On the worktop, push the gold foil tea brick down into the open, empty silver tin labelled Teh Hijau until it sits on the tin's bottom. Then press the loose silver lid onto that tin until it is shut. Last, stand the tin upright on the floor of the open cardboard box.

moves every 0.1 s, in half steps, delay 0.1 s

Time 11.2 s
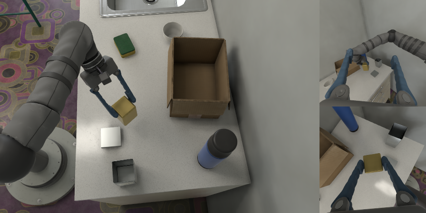C567 R475693328538582457425500433059e428629276 L394623353578507438439532427124e333660465

R496482437500550500500
R497480435498550501500
R496478430498552501500
R498478426498552501500
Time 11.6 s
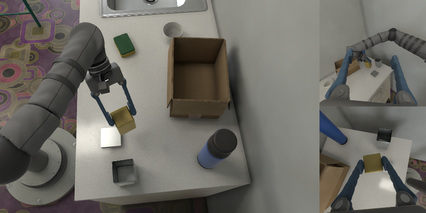C567 R475690318525582449410500456059e427626275 L394623353578507438439532427124e333660465

R497474417499550498500
R497472410499546498500
R498474415500532500500
R500476425
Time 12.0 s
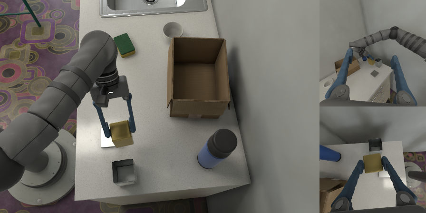C567 R474686305511582444402500482059e425624271 L394623353578507438439532427124e333660465

R501484451
hold
hold
hold
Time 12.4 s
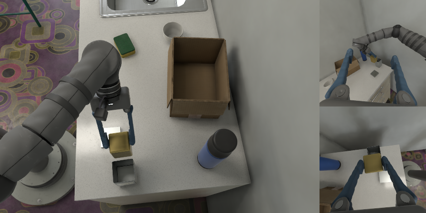C567 R474684297507582444401500487059e424622264 L394623353578507438439532427124e333660465

hold
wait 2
R500500478
R501500456499500498500
R503500426
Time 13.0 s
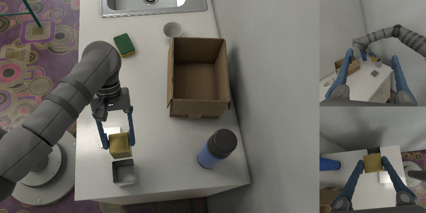C567 R474684295508582443401500487059e424622264 L394623353578507438439532427124e333660465

R504504413501500497500
R502516421
R502528443
R502538467
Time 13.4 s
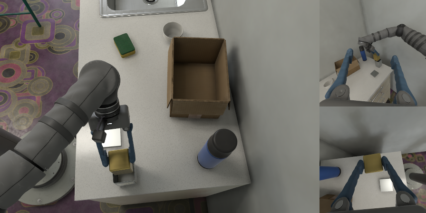C567 R475685283509582444401501487059e421623253 L394623353578507438439532427124e333660465

R502544484
R501546494
R499546498
R498546501
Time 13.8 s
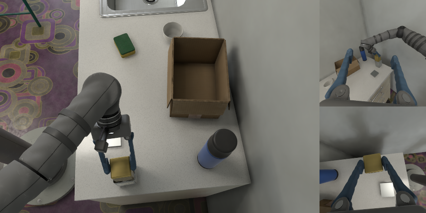C567 R475692280509582443401501487059e422627249 L394623353578507438439532427124e333660465

R500546500
R500546500
R500544500
R500538500
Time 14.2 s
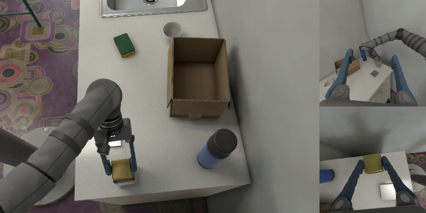C567 R475699280509582443401501487059e423631249 L394623353578507438439532427124e333660465

R500530500500500500512
hold
hold
hold
